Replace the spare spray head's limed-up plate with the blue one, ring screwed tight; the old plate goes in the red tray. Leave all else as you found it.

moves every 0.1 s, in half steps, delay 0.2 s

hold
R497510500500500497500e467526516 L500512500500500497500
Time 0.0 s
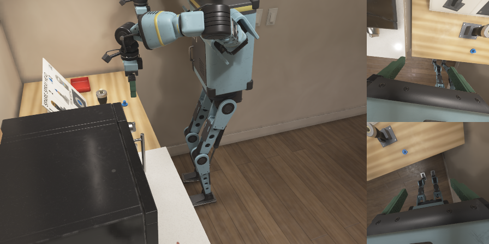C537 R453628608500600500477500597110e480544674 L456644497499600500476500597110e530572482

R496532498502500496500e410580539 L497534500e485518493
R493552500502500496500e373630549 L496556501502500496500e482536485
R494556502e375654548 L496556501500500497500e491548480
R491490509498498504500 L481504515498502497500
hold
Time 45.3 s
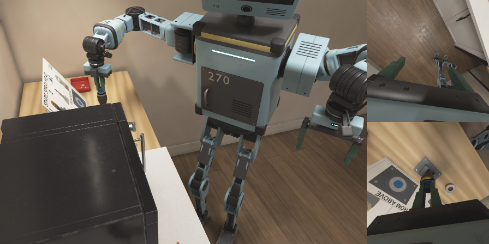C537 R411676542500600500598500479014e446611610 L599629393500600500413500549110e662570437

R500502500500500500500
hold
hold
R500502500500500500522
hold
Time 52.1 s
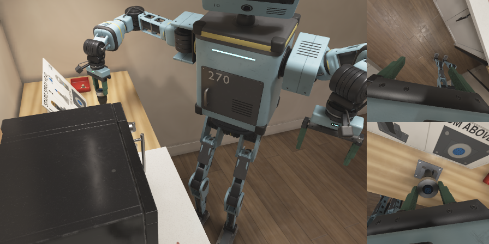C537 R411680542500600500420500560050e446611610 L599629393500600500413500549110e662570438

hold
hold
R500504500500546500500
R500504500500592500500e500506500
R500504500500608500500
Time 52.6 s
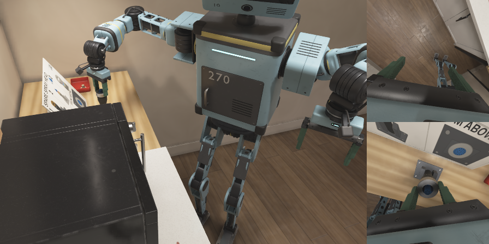C537 R411680542500600500429500570050e446611610 L599629393500600500413500549110e662570437

R500504500500610500500
R500504500500610500500e500502500
R500504500500612500500
R500504500500612500500
R500504500500612500500e500502500
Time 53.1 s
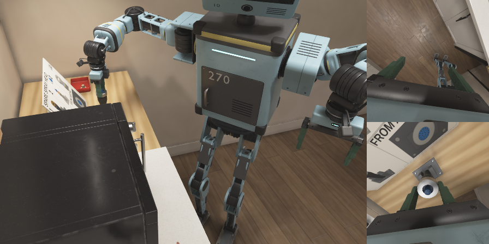C537 R411680542500600500522500598050e446611610 L599629393500600500413500549110e662570437

R500504500500612500500
R500504500500610500500
R500504500500610500500e500504500
R500504500500612500500
R500504500500612500500
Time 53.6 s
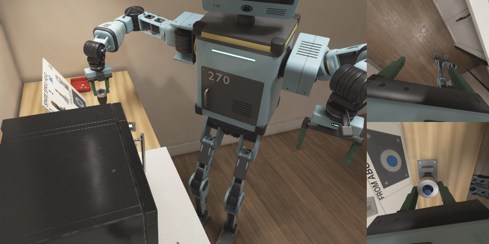C537 R411680542500600500595500532050e446612610 L599629393500600500413500549110e662570437

R500504500500612500500e500502500
R500504500500612500500
R500504500500612500500
R500504500500610500500e500502500
R500504500500610500500
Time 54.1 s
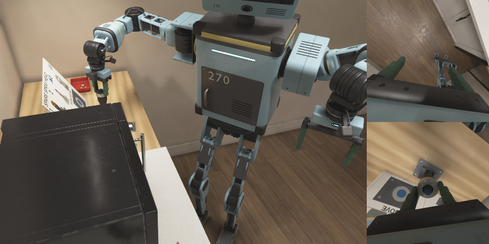C537 R411680542500600500576500435050e446611610 L599629393500600500413500549110e662570437

R500504500500612500500
R502504499500612500500e500504500
R502504499500612500500
R502504499500610500500
R502504499500610500500e499502498
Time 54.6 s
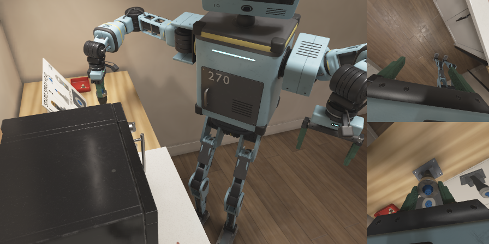C537 R411680542500600500484500401050e446612610 L599629393500600500413500549110e662570437

R502504499500612500500
R502504499500612500500
R502504499500610500500e499504498
R502504499500610500500
R502504499500604500500
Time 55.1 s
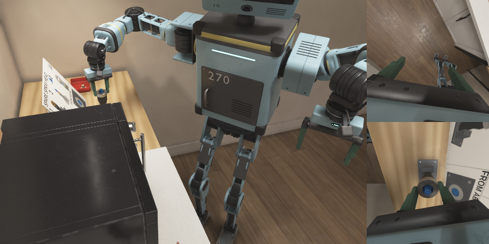C537 R411680542500600500407500463050e446612610 L599629393500600500413500549110e662570437

R502504499500566500500
R502504499500524500500
hold
R502504499500502500500
hold
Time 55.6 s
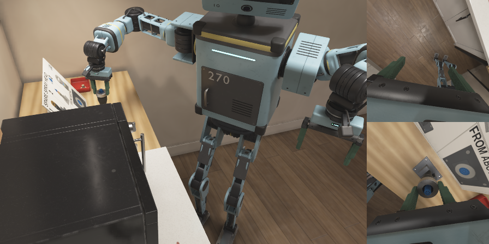C537 R411680542500600500401500511050e446612610 L599629393500600500413500549110e662570437

hold
R502504499500496500513
R502504499500486500500
R499504498500450500500e499506498
R499500498500414500500
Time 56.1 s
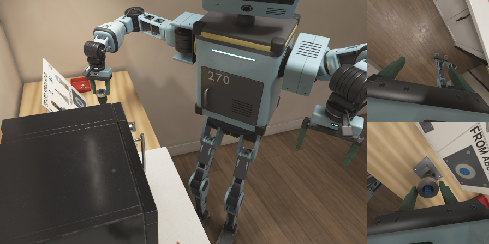C537 R411681542500600500400500507063e446612610 L599629393500600500413500549110e662570437

R500498500500396500500
R501498502500392500500
R500500500500390500500e500502500
R500500500500390500500
R500500500500392500500
